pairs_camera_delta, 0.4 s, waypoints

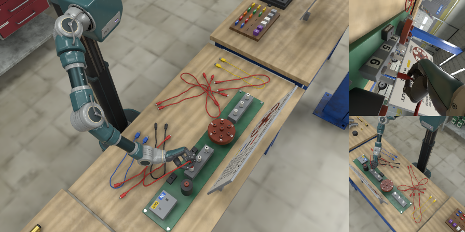R 89 222 1338, 78 62 -12, 62 -73 30, 0, tips 16 42 103, 19 51 107, 6 45 62, -10 43 56, -22 42 51. Base. Camera 2181, -5 -53 -85

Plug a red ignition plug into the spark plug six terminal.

position x=-1 y=-3 z=+0 rotation rx=-0.5 ry=-0.5 rz=+0.3 thumb thumb_x=+3 thumb_y=+14 thumb_z=-7 index index_x=+4 index_y=-17 index_z=-11 middle middle_x=+0 middle_y=+0 middle_z=+0 ring ring_x=+0 ring_y=-1 ring_z=+0 little little_x=+0 little_y=+0 little_z=+0 | base forward=+0 left=+0 turn_left=+0.0
